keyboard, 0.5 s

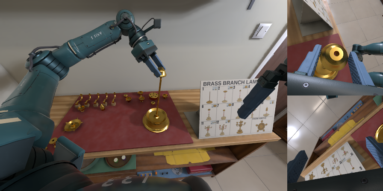R 260 145 110, 0 100 0, -90 0 44, 110. L 66 153 366, 62 73 -30, -42 -1 -91, 51. Base. Head 26 37. Camera 487, 0 60 80, 100 0 0

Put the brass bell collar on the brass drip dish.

L> d6 f10 w4 x9
